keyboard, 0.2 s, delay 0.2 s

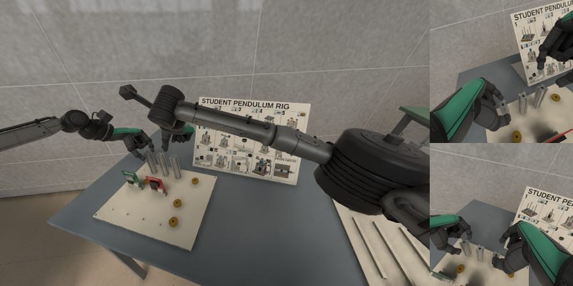R -156 270 389, -40 91 11, 28 1 96, 21, tips 15 22 125, 16 72 125, 6 44 74, -10 40 66, -22 39 59. L -266 335 424, 41 90 -13, -29 0 -96, 21, tips 15 -22 125, 15 -72 126, 6 -44 74, -10 -40 66, -22 -39 59. Base. Head 6 21. Camera 1209, -1 57 82, 100 3 0

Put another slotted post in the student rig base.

L> f1 x1
